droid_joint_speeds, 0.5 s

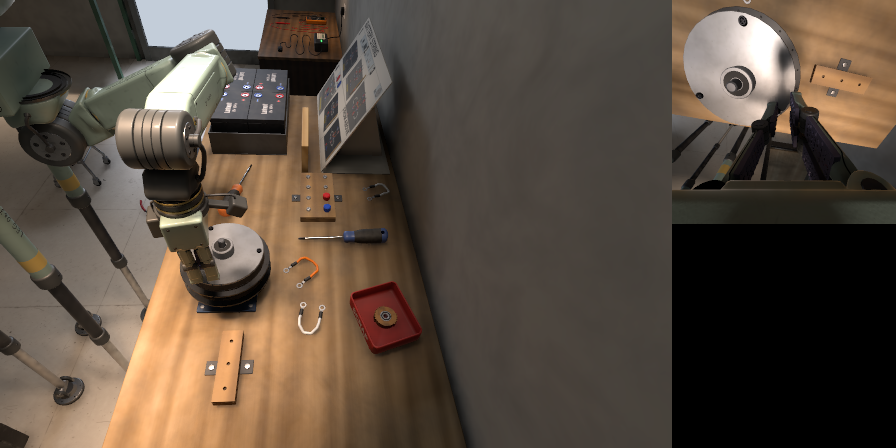R joints -2 114 78 96 65 98 -103, 534 -380 137, 1 0 -100, 7 -100 0, 15. Torso joints 596. Camera 649 -766 636, 18 66 -73, 98 -19 7

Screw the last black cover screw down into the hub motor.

[-0.02, -0.02, 0.01, 0.13, 0.00, -0.06, -1.66, 0.88, 0.000]
